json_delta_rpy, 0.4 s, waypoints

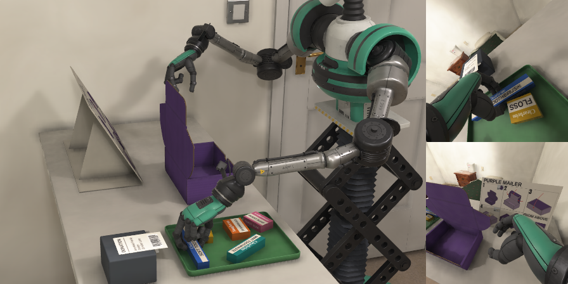R 490 -227 227, 0 58 -81, 100 2 1, 36, tips 15 22 124, 23 73 125, 6 72 125, -10 40 66, -21 39 60. L 634 374 22, 10 0 -99, -99 -1 -10, 29, tips 15 -25 124, 24 -69 125, 6 -69 125, -10 -40 66, -22 -39 59. Base. Camera 1052 1803 900, -29 -88 -38, -95 30 2

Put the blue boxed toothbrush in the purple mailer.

{"right": {"position": {"x": 0.0, "y": 0.1, "z": -0.1}, "thumb": {"thumb_x": 0.0, "thumb_y": -0.9, "thumb_z": 0.2}, "index": {"index_x": 0.0, "index_y": 0.1, "index_z": 0.0}, "middle": {"middle_x": 0.0, "middle_y": 0.2, "middle_z": 0.1}, "ring": {"ring_x": -0.1, "ring_y": -0.6, "ring_z": 0.0}, "little": {"little_x": 0.8, "little_y": 0.0, "little_z": 0.0}}, "left": {"position": {"x": 0.2, "y": 0.2, "z": 9.9}, "rotation": {"roll": 0.1, "pitch": 0.0, "yaw": 0.0}, "grip": 0.11, "thumb": {"thumb_x": 0.9, "thumb_y": -13.5, "thumb_z": -2.9}, "index": {"index_x": -1.0, "index_y": 5.7, "index_z": -0.8}, "middle": {"middle_x": 0.0, "middle_y": 5.8, "middle_z": -1.9}, "ring": {"ring_x": 0.0, "ring_y": -0.2, "ring_z": -4.2}, "little": {"little_x": 0.7, "little_y": -1.1, "little_z": -2.9}}, "base": {"forward": 0.0, "left": -0.3, "turn_left": 0.0}}
